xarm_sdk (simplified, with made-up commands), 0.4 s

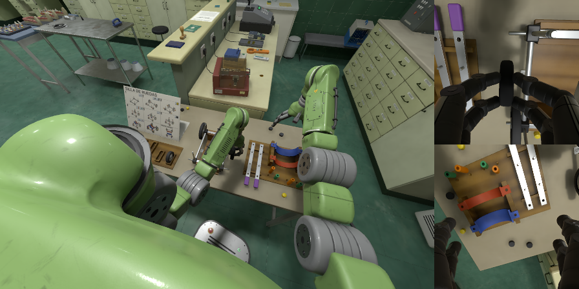R 656 -34 270, -1 0 -100, 8 100 0, 126, tips 18 -74 147, 18 74 147, -18 74 147, -18 -74 147. L 494 169 133, 4 -2 -100, -24 97 -3, 12, tips 19 14 145, 18 -14 145, -18 -14 145, -18 14 145. Base. Head 30 55. Camera 97 37 794, 49 29 -83, 50 -86 0
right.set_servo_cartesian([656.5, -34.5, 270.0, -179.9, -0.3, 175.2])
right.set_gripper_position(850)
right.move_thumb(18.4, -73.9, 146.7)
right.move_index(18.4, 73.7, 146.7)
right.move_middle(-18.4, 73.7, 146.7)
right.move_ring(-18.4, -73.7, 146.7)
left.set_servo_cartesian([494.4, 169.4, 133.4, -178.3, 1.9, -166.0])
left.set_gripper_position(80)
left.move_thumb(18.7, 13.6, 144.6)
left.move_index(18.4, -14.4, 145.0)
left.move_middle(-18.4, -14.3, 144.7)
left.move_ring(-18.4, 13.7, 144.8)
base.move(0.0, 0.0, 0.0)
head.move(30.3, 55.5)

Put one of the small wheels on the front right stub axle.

right.set_servo_cartesian([656.2, -35.0, 270.0, -179.9, -0.3, 175.2])
left.set_servo_cartesian([451.0, 114.3, 88.4, -179.6, 0.1, -166.0])
left.set_gripper_position(0)
left.move_thumb(18.6, -15.5, 126.8)
left.move_index(18.4, 27.0, 115.8)
left.move_middle(-18.4, 27.1, 116.4)
left.move_ring(-18.4, -27.7, 115.1)
base.move(0.0, 0.1, 0.0)
